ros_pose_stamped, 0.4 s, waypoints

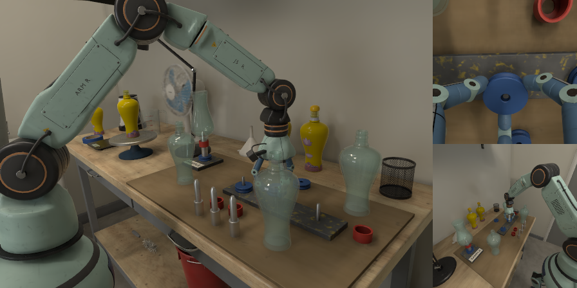R 482 -218 70, -1 0 -100, 50 86 0, 47, tips 0 -31 146, 28 16 146, -28 16 146. Base. Camera -73 -681 419, 59 75 -29, 77 -63 -7
pose: {position: {x: 0.4823, y: -0.2180, z: 0.0698}, orientation: {x: -0.261, y: -0.965, z: -0.001, w: 0.005}}
gripper: {position: 0.0474}
thumb: {thumb_x: 0.0000, thumb_y: -0.0307, thumb_z: 0.1457}
index: {index_x: 0.0281, index_y: 0.0155, index_z: 0.1456}
middle: {middle_x: -0.0281, middle_y: 0.0159, middle_z: 0.1458}
base: {forward: 0.0000, left: 0.0000, turn_left: 0.000}

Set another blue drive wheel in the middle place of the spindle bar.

pose: {position: {x: 0.4822, y: -0.2180, z: 0.0382}, orientation: {x: -0.261, y: -0.965, z: -0.001, w: 0.004}}
gripper: {position: 0.0326}
thumb: {thumb_x: 0.0000, thumb_y: -0.0222, thumb_z: 0.1422}
index: {index_x: 0.0156, index_y: 0.0100, index_z: 0.1411}
middle: {middle_x: -0.0160, middle_y: 0.0089, middle_z: 0.1413}
base: {forward: -0.0002, left: 0.0001, turn_left: 0.000}
